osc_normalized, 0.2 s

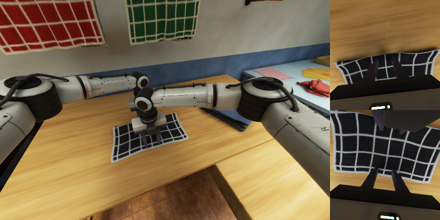R 444 61 814, 0 0 -100, 32 -95 0, 50. L 577 106 814, 0 0 -100, 32 -95 0, 48. Base. Head 0 42. Camera 152 0 1287, 74 0 -67, 0 -100 0

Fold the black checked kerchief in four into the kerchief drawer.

[0.000, 0.000, 0.000, 0.000, 0.000, 0.000, 0.22, -0.006, -0.001, 0.000, 0.000, -0.007, 0.001, 0.25, 0.000, 0.000, 0.000, 0.000, 0.000]
